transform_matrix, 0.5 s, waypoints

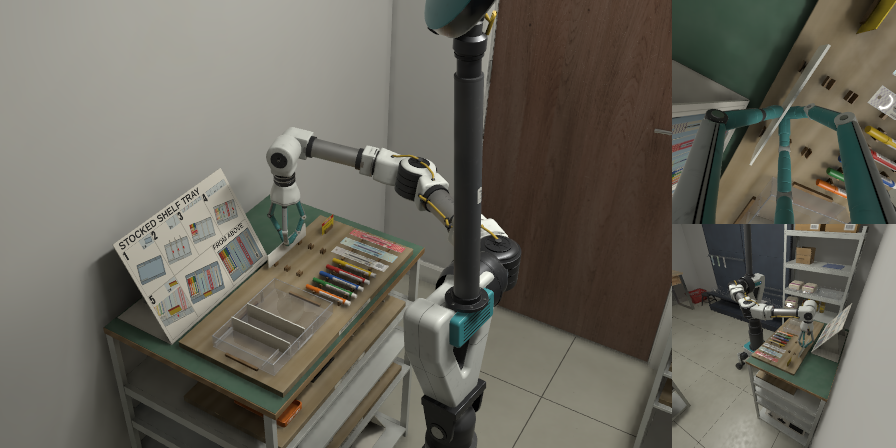R 708 -207 68, 0 0 -100, -99 -13 0, 0, tips 0 -7 199, 4 4 199, -5 4 199. Base. Camera -609 1147 1491, 52 -62 -59, -77 -64 0
matrix: 0.133 -0.991 0.000 0.708 -0.991 -0.133 0.000 -0.207 0.000 0.000 -1.000 0.068; gripper: 0.000; thumb: 0.000 -0.007 0.199; index: 0.004 0.004 0.199; middle: -0.005 0.004 0.199
base: 0.000 0.000 0.000

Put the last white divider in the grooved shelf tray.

matrix: -0.180 -0.984 0.007 0.673 -0.984 0.180 0.006 -0.168 -0.007 -0.005 -1.000 0.108; thumb: 0.000 0.003 0.195; index: -0.007 -0.004 0.194; middle: 0.007 -0.004 0.193
